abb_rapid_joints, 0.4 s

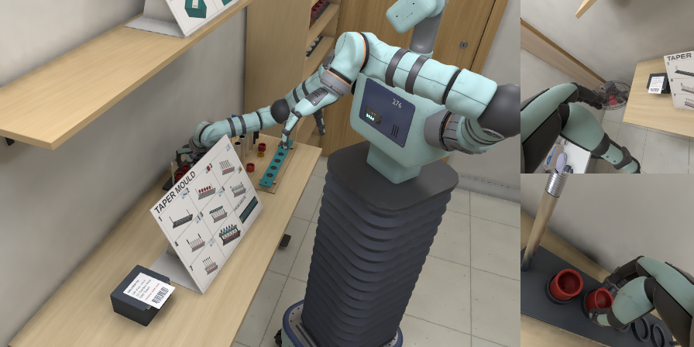R joints 16 35 -1 65 25 -76 86, 460 -544 36, 3 3 -100, 44 -90 -1, 26, tips 12 19 104, 18 56 105, 4 57 106. L joints 123 64 -86 109 122 -96 101, 440 114 551, 0 0 -100, -100 0 0, 81, tips 13 10 103, 18 -89 104, 3 -90 105. Torso joints 430. Base. Camera 949 743 1067, -43 -67 -61, -86 51 5
T_ROB_R: MoveAbsJ [16.1,35.4,-1.1,65.5,24.8,-75.6,86.2], vmax, fine, tool0;
T_ROB_R: g_MoveTo 25.6;
T_ROB_R: Set_thumb [11.6,18.5,104.3];
T_ROB_R: Set_index [17.6,56.2,105.4];
T_ROB_R: Set_middle [3.6,57.3,105.5];
T_ROB_L: MoveAbsJ [122.9,63.9,-85.5,108.6,121.9,-95.6,100.6], vmax, fine, tool0;
T_ROB_L: g_MoveTo 80.6;
T_ROB_L: Set_thumb [12.7,10.3,103.3];
T_ROB_L: Set_index [17.8,-89.0,104.3];
T_ROB_L: Set_middle [3.4,-89.5,105.2];
Set_torso [429.8];
Set_base [0.0,0.0,0.0];

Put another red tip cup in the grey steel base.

T_ROB_R: g_MoveTo 28.2;
T_ROB_R: Set_thumb [11.7,17.4,104.3];
T_ROB_R: Set_index [17.7,57.2,105.4];
T_ROB_R: Set_middle [3.5,59.3,105.7];
